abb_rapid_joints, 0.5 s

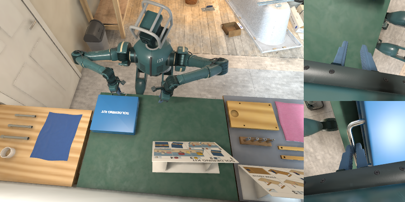R joints 110 73 -93 138 -75 85 -28, 313 -221 904, 10 17 -98, 99 5 11, 10. L joints 134 40 -109 111 -51 74 -23, 382 96 1005, 2 -26 -96, -100 -5 -1, 30. Torso joints 259. Base. Camera 848 110 1899, -44 -7 -89, -13 99 -1
T_ROB_R: MoveAbsJ [110.0,73.3,-93.1,138.4,-75.5,84.9,-27.9], vmax, fine, tool0;
T_ROB_R: g_MoveTo 10.0;
T_ROB_L: MoveAbsJ [134.0,40.4,-109.5,111.4,-50.5,74.3,-23.4], vmax, fine, tool0;
T_ROB_L: g_MoveTo 30.1;
Set_torso [258.7];
Set_base [0.0,0.0,0.0];

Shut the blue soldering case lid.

T_ROB_R: MoveAbsJ [108.8,73.5,-93.7,138.5,-75.8,84.3,-28.0], vmax, fine, tool0;
T_ROB_R: g_MoveTo 7.2;
T_ROB_L: MoveAbsJ [134.0,40.5,-109.5,111.6,-50.6,74.3,-23.3], vmax, fine, tool0;
Set_base [-0.1,0.0,0.0];
